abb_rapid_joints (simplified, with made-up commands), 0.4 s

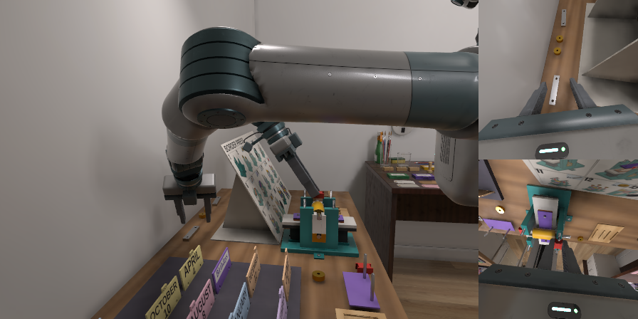R joints 90 15 -91 101 -58 96 -101, 414 -6 133, -54 -8 -84, 16 -99 0, 20. L joints 98 33 -119 89 -70 31 -19, 730 85 52, 26 -53 -81, -90 -45 0, 60. Torso joints 661. Camera 281 793 363, 39 -90 -17, -92 -39 -3
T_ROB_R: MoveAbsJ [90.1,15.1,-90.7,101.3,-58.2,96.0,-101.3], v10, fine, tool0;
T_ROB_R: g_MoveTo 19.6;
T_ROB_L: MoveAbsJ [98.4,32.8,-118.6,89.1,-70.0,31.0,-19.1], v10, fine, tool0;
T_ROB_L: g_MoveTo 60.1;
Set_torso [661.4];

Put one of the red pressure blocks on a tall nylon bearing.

T_ROB_R: MoveAbsJ [89.1,15.2,-91.7,101.3,-59.4,95.1,-101.9], v40, fine, tool0;
T_ROB_R: g_MoveTo 0.0;
